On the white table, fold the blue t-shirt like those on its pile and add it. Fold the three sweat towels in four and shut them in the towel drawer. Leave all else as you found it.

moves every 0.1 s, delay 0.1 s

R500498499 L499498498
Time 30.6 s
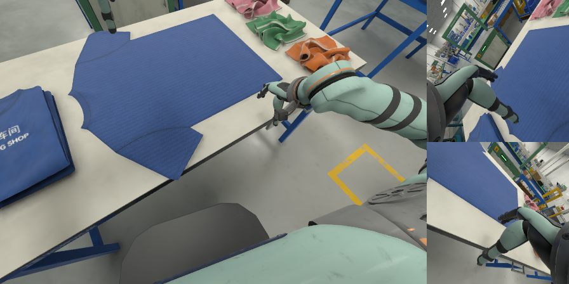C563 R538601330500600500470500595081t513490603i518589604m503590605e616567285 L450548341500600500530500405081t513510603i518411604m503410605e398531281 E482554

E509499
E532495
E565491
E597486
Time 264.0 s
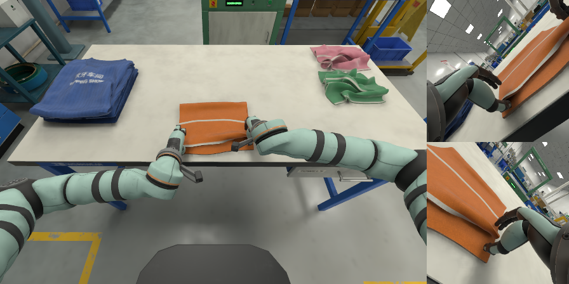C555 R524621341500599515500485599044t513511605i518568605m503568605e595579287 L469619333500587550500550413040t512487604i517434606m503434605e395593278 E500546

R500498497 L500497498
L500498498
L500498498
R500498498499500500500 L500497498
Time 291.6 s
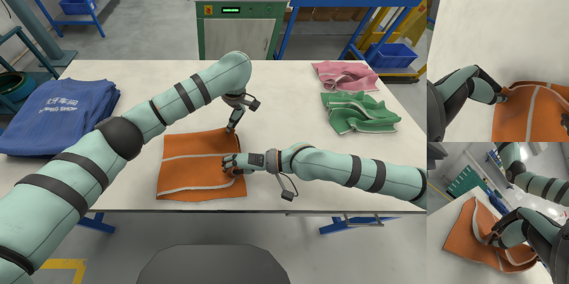C555 R506619308451587511415450518011t512526605i518550605m503550606e611578270 L508611340471587459450450429003t511473606i514458605m503457607e446573303 E500546

R501500498t500501500i500499500m500499500
R502500498t501505499i500496499m500498499
R502500498t501507498i500495498m500497499
R501500498
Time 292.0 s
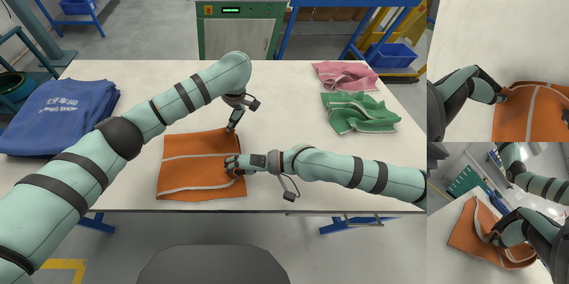C555 R507620307451587511415450518005t513530604i518547605m503548605e612578269 L508611340471587459450450429003t511473606i514458605m503457607e446573303 E500546

R501500499t500504499i500497499
R501500499i500498500
R501499498t500502500i500499500m500499500
R500499498
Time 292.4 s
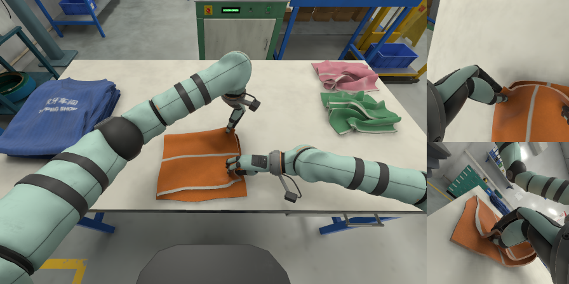C555 R508621307451587511415450518003t513531604i518547605m503547605e612578268 L508611340471587459450450429003t511473606i514458605m503457607e446573303 E500546

Rt500501500m500499500
R499499499
Rt499500500i500499500
hold
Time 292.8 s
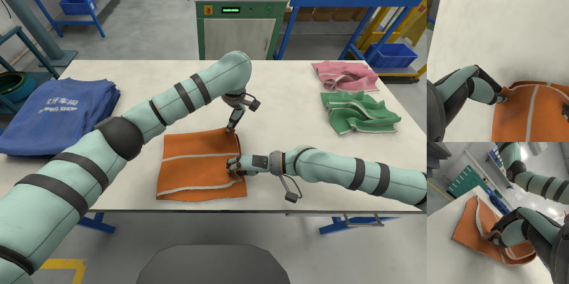C555 R508621307451587511415450518004t513531604i518547605m503547605e613578268 L508611340471587459450450429003t511473606i514458605m503457607e446573303 E500546

hold
R499498497
R499498496
R500498496t500499500
R500499495
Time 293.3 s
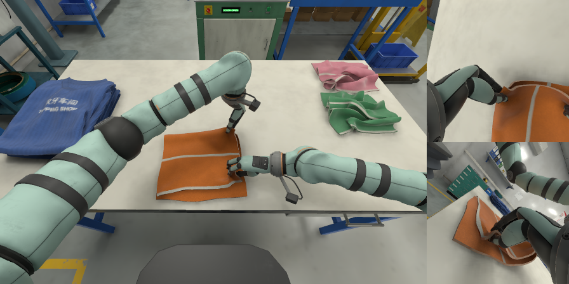C555 R509621306451587511415450518004t513530604i518547605m503547605e613578268 L508611340471587459450450429003t511473606i514458605m503457607e446573303 E500546

R499499493
R499498493
R500498493
R500498493t500501500
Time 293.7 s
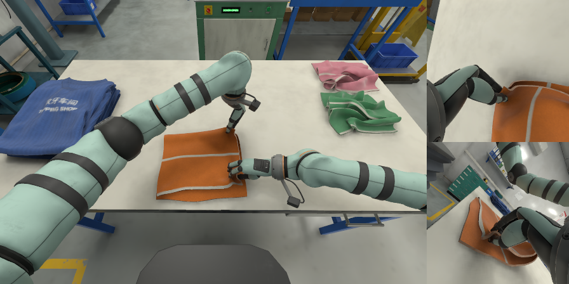C555 R509621304451587511415450518005t513529604i518546605m503546605e614577267 L508611340471587459450450429003t511473606i514458605m503457607e446573303 E500546

R499498492
R499499492
R500499493
R500499493
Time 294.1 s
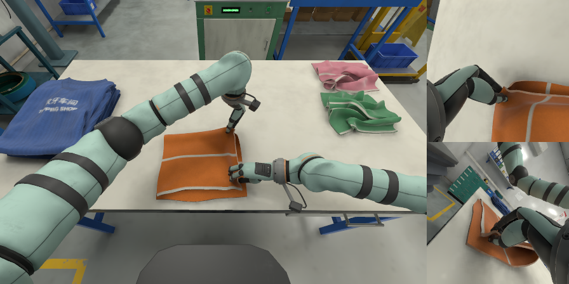C555 R509621301451587511415450518004t513529604i518546605m503546605e615577265 L508611340471587459450450429003t511473606i514458605m503457607e446573303 E500546

R499498493
R499498494
R499498495
R499499496i500501500
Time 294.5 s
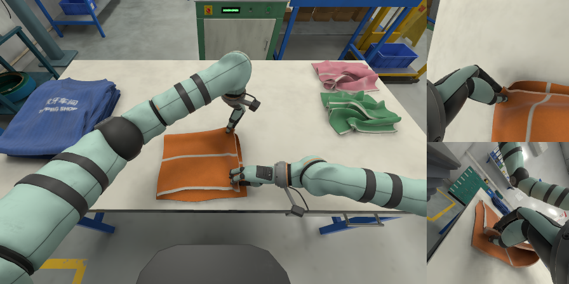C555 R510621299451587511415450518004t512529604i518546605m503546605e616577264 L508611340471587459450450429003t511473606i514458605m503457607e446573303 E500546

R499499497
hold
hold
R501498499
R504498499
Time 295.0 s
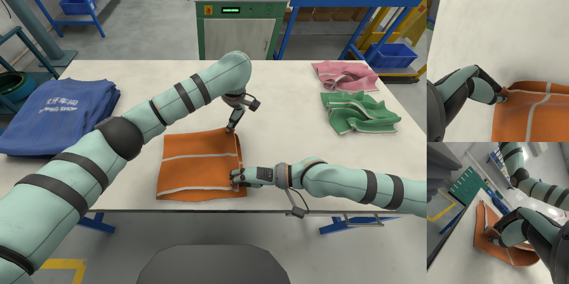C555 R510621299451587511415450518005t512529604i518547605m503546605e616577263 L508611340471587459450450429003t511473606i514458605m503457607e446573303 E500546

R508499498
R510499498
R512498499
R514498499500500500500
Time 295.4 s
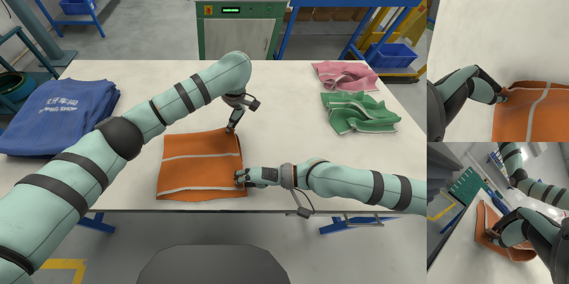C555 R514621298451587511415450518005t512530604i518547605m503546605e618574261 L508611340471587459450450429003t511473606i514458605m503457607e446573303 E500546

R512498499
R511497500
R508496501
R505497500
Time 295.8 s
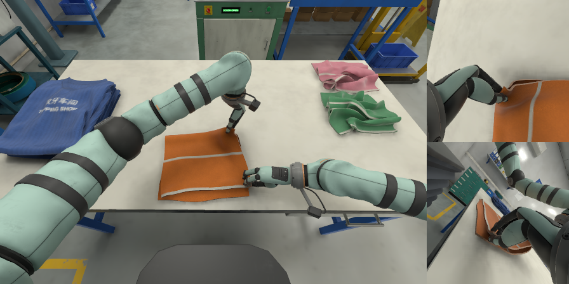C555 R520620299451587510415450518005t512530604i518547605m503546605e621574255 L508611340471587459450450429003t511473606i514458605m503457607e446573303 E500546

R502498499
R500498499
hold
hold
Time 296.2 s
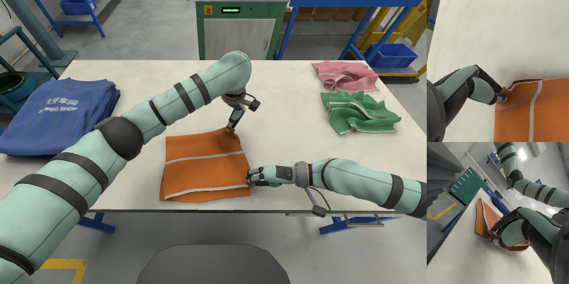C555 R522620299451587510415450518005t512530604i518547605m503546605e621574254 L508611340471587459450450429003t511473606i514458605m503457607e446573303 E500546

R499496499500499500500t500497501i500503501m500503501
R499493500t500483502i500517503m500518503
R498490500500498500500t500469501i500531502m500529502
R497488500500497500500t500468499i500532499m500531500e500493507
R497487501500497500500t500476497i500524497e500493507
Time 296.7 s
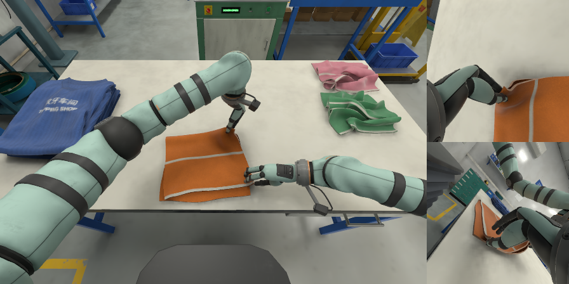C555 R521618299451587509415450517033t512516606i518562608m503561608e621573254 L508611340471587459450450429003t511473606i514458605m503457607e446573303 E500546

R497488502500497500500t500488498m500515498 L499498499
R497491502500497500500m500508498
R497493504500497500500 L499497498
R497494506500496500500 L499497498500501499500
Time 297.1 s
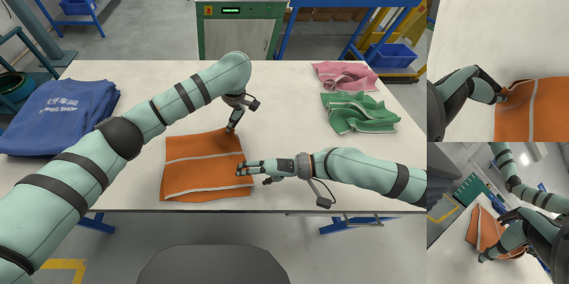C555 R521613300451587507414450513080t512493604i518586605m503585606e621570257 L508611340471587459450450429003t511473606i514458605m503457607e446573303 E500546

R496496507500496500500 L499497499
R496497510500496500500 L499496499501501500500
R496496511501496500500 L499496498501501500500
R496496512501496500500 L498496498
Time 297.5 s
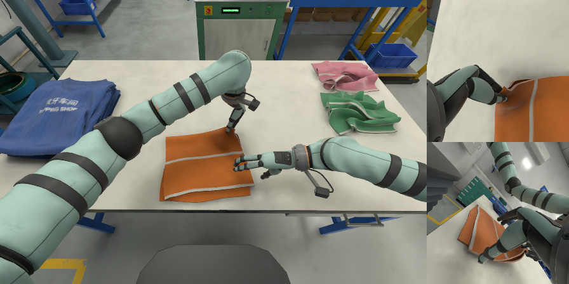C555 R519612304450587504414450507081t512493604i518586605m503586605e619573261 L508610340471587460449451430003t511473606i514458605m503457607e446573303 E500546

R496497513500496500500 L498496498500501499500
R495497513500497499500
R495498512500497499500 L499497498501501500500
R495498511 L499496498501501500500
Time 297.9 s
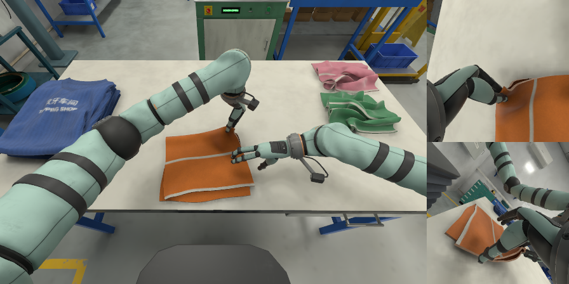C555 R518611310450587501413450502081t512493604i518586605m503586605e615575266 L507609340471587461448451430003t512473606i514458605m503457607e445573303 E500546

R496499511 L499496498500501499500
R496500511501500500500 L499497498500501499500
R495500512 L499497498501501500500
R494500512500500500500 L499496498501501500500
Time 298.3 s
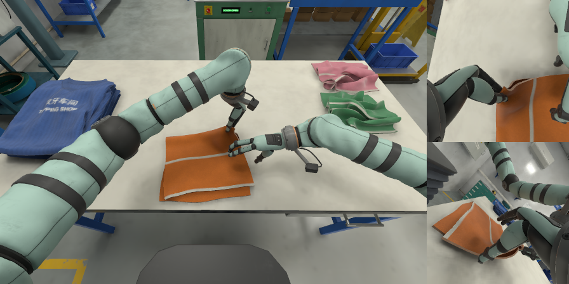C555 R516612315450587500413450500081t512493604i518586605m503586605e612577270 L507609339471588462446452431003t512473606i514458605m503457607e445573303 E500546

R495501511
R495501509 L498497498500501499500
R496502507 L498497498500502499500
R497503505 L499497498
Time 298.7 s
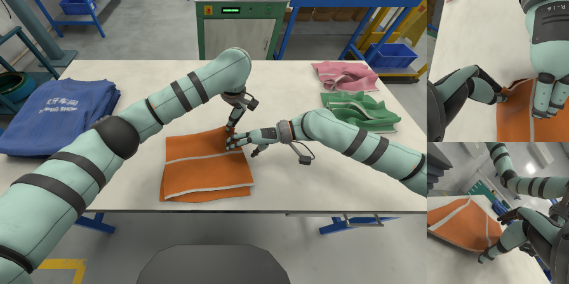C555 R514612321450587500413450500081t512493604i518586605m503586605e608578274 L507608339471588463445453431003t512473606i514458605m503457607e444573303 E500546

R498505503 L499497498501501500500
R498507502 L498497498
R498508501 L498497498500501500500
R498506500
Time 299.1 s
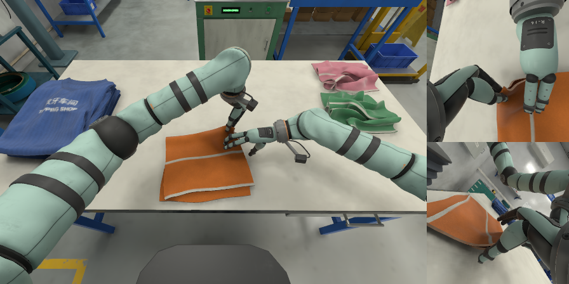C555 R513615323450587500413450500081t512493604i518586605m503586605e606581275 L507607339470588464444453432003t512473606i514458605m503457607e444573303 E500546

R498504499
R499502499e499500502
hold
hold
